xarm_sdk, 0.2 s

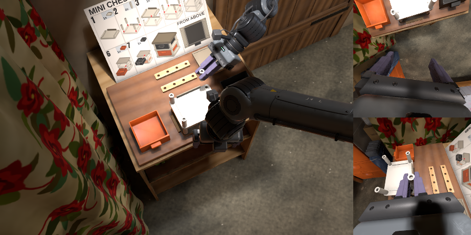R 473 -287 926, 82 5 -58, 6 -100 0, 15. L 559 -40 995, 1 -13 -99, -91 41 -7, 94. Base. Camera 739 232 1887, -12 -39 -91, -90 43 -7
right.set_servo_cartesian([473.0, -287.0, 925.7, 180.0, -54.9, 3.2])
right.set_gripper_position(135)
left.set_servo_cartesian([559.4, -39.9, 995.3, -176.2, -6.5, -114.8])
left.set_gripper_position(850)
base.move(0.0, 0.0, 0.0)

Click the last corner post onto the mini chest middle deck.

right.set_servo_cartesian([463.3, -273.3, 909.7, 179.9, -54.8, 4.2])
right.set_gripper_position(0)
left.set_servo_cartesian([559.9, -39.9, 995.3, -176.2, -6.5, -114.8])
base.move(-0.1, 0.0, 0.0)
